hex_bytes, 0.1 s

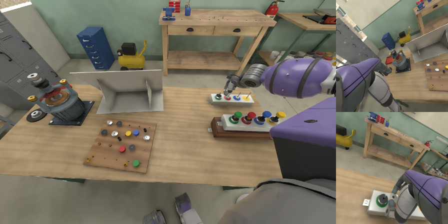R 334 457 491, -15 99 5, 34 0 94, 7, tips 18 31 106, 18 62 108, 7 44 64, -10 42 57. L -456 137 8, 0 100 0, 41 0 -91, 96, tips 15 12 123, 21 -106 124, 4 -106 125, -12 -107 122. Base. Head -24 53. Camera 567, 0 80 60, 100 0 0

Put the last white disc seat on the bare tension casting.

6F887E7E17F18097E7FFF800800800800800800800800800800800800800800800800800800000800800800800800800800800800800800800800800800800800
